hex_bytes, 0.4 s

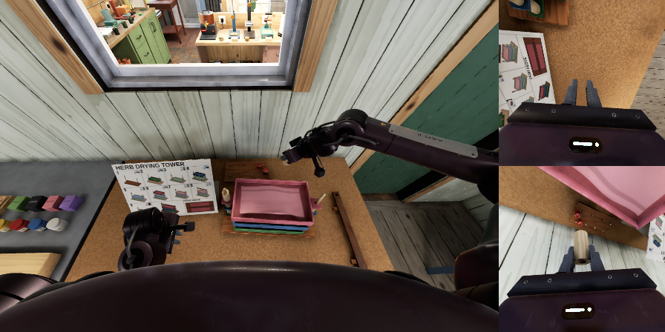R 150 517 415, -27 86 44, -85 0 -53, 26. L -249 611 130, 0 100 6, -1 6 -100, 16. Base. Head 0 54. Camera 843, 0 82 58, 100 0 0

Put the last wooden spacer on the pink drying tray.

AE67315C8800800800CFF8048007FF800800800DA2800800800800800
